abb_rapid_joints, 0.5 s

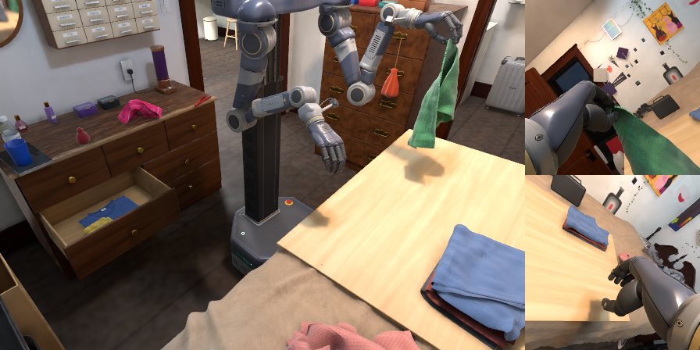R joints -26 -10 19 126 -16 -68 23, 434 -223 651, 24 -7 -97, 93 -25 25, 39, tips 15 20 124, 22 74 126, 4 74 125, -13 75 122, -28 77 109. L joints 0 38 11 129 12 -83 -10, 526 226 957, 74 -4 -67, -67 3 -74, 0, tips 16 -45 122, 21 -58 126, 4 -57 124, -12 -52 122, -27 -54 109. Torso joints 644. Base. Camera 901 -983 1231, -58 57 -58, 70 72 0
T_ROB_R: MoveAbsJ [-25.6,-9.9,19.2,125.5,-16.3,-68.0,22.8], vmax, fine, tool0;
T_ROB_R: g_MoveTo 39.3;
T_ROB_R: Set_thumb [14.6,19.8,124.2];
T_ROB_R: Set_index [21.5,73.8,125.7];
T_ROB_R: Set_middle [3.7,74.5,125.5];
T_ROB_R: Set_ring [-12.6,74.6,121.7];
T_ROB_R: Set_little [-27.7,77.0,109.4];
T_ROB_L: MoveAbsJ [0.2,38.4,11.4,128.6,11.5,-83.0,-9.7], vmax, fine, tool0;
T_ROB_L: g_MoveTo 0.0;
T_ROB_L: Set_thumb [15.8,-44.5,122.1];
T_ROB_L: Set_index [21.2,-58.2,126.0];
T_ROB_L: Set_middle [4.0,-57.0,124.1];
T_ROB_L: Set_ring [-12.3,-52.0,121.8];
T_ROB_L: Set_little [-27.3,-54.4,109.5];
Set_torso [643.7];
Set_base [0.0,0.0,0.0];

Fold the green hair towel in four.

T_ROB_R: MoveAbsJ [-25.5,-9.9,19.5,125.4,-15.8,-67.8,22.5], vmax, fine, tool0;
T_ROB_L: MoveAbsJ [-0.1,38.5,11.1,128.5,11.0,-82.9,-9.5], vmax, fine, tool0;
T_ROB_L: Set_thumb [16.4,-52.4,118.7];
T_ROB_L: Set_index [20.4,-48.2,122.4];
T_ROB_L: Set_middle [4.1,-55.1,123.2];
T_ROB_L: Set_ring [-12.3,-51.9,121.8];
T_ROB_L: Set_little [-27.3,-54.3,109.5];
Set_base [-31.2,90.2,3.6];
